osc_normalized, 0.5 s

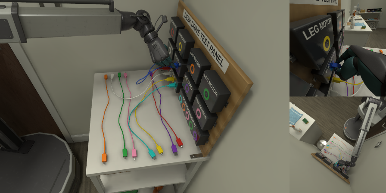R 853 359 186, 62 17 -77, 20 -98 -5, 0, tips 10 39 120, 15 64 123, 7 33 70, -8 29 64, -17 31 56. Base. Camera 803 -301 644, -7 69 -72, 99 13 2

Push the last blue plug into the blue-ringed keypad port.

[-0.046, -0.033, 0.018, 0.000, 0.000, 0.000, 1.00, -0.022, -0.084, 0.017, -0.019, 0.103, 0.014, 0.000, 0.000, 0.000, 0.006, 0.003, 0.006, 0.003, -0.003, -0.002, 0.002, 0.001, 0.001]
